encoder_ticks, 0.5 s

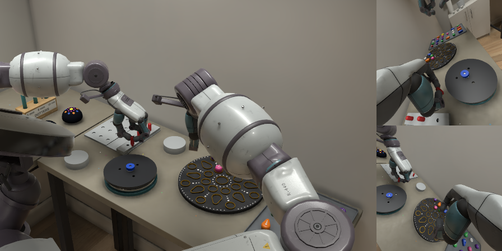R joints 139 30 -83 112 79 -72 47, 679 97 234, 0 -1 -100, 78 62 -1, 13, tips 24 35 133, 26 82 135, 9 54 93. L joints -23 97 58 112 110 -53 -30, 648 402 84, 2 -2 -100, -63 78 -3, 0, tips 24 -44 133, 27 -72 135, 9 -55 79. Torso joints 282. Camera 20 -719 962, 51 67 -54, 80 -60 2
3627,2388,1100,3320,2944,1225,2587,13,24,35,133,26,82,135,9,54,93,1789,3146,2710,3326,3304,1444,1712,0,24,-44,133,27,-72,135,9,-55,79,282

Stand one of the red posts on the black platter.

3630,2388,1101,3320,2945,1223,2587,13,24,35,133,25,81,136,9,55,93,1769,3157,2718,3413,3242,1503,1814,0,25,-48,131,28,-66,133,9,-56,79,280
